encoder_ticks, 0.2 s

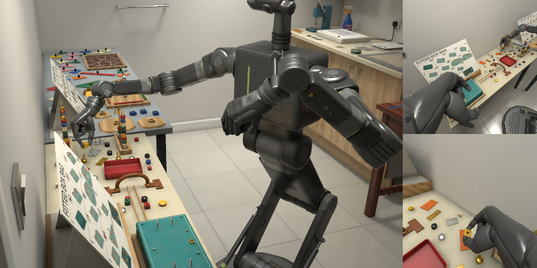R joints 8 62 2 82 83 -52 2, 486 -506 116, 16 37 -92, 98 -17 10, 6, tips 15 31 124, 16 59 125, 6 44 66, -10 41 58, -22 41 53. L joints 75 52 -39 99 103 -91 15, 430 201 375, -27 -28 -92, -76 65 2, 29, tips 15 -16 124, 15 -78 125, 6 -44 74, -10 -41 66, -22 -39 59. Torso joints 344. Base. Camera 1232 872 826, -64 -65 -41, -71 70 1
2144,2757,2073,2983,2988,1453,2071,6,15,31,124,16,59,125,6,44,66,-10,41,58,-22,41,53,2896,2640,1609,3174,3221,1008,2213,29,15,-16,124,15,-78,125,6,-44,74,-10,-41,66,-22,-39,59,344,0,0,2048

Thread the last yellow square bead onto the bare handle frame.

1905,2800,2297,3057,3043,1454,2086,0,17,43,120,18,47,121,6,44,64,-10,42,56,-22,42,51,2896,2640,1609,3174,3220,1008,2213,30,15,-16,124,15,-77,125,6,-43,74,-10,-41,65,-21,-39,59,344,0,0,2048
